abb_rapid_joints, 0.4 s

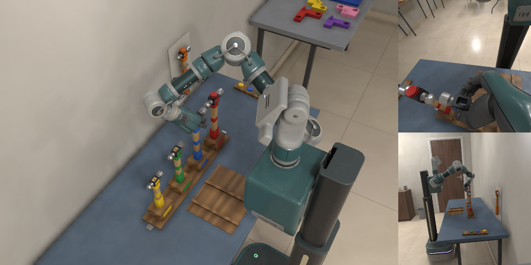R joints 122 16 -129 93 -53 108 75, 454 -149 294, 20 -66 -72, -97 -4 -24, 22, tips 16 28 124, 24 66 125, 7 66 124, -10 43 56, -22 42 51. Torso joints 615. Base. Camera -132 639 1304, 40 -54 -74, -83 -55 -4
MoveAbsJ [122.4,15.8,-128.7,93.1,-52.8,107.6,75.3], vmax, fine, tool0;
g_MoveTo 22.5;
Set_thumb [16.0,28.3,124.0];
Set_index [23.6,65.9,125.0];
Set_middle [6.5,65.6,124.4];
Set_ring [-10.0,43.2,55.7];
Set_little [-21.9,41.7,50.5];
Set_torso [614.8];
Set_base [0.0,0.0,0.0];

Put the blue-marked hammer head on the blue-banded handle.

MoveAbsJ [122.7,15.8,-128.5,93.1,-52.5,108.0,75.4], vmax, fine, tool0;
g_MoveTo 7.9;
Set_thumb [18.6,52.3,115.9];
Set_index [22.5,54.0,121.5];
Set_middle [5.5,55.5,120.2];
Set_ring [-10.3,42.6,56.0];
Set_little [-21.2,40.9,51.2];
Set_base [0.0,-0.1,0.0];
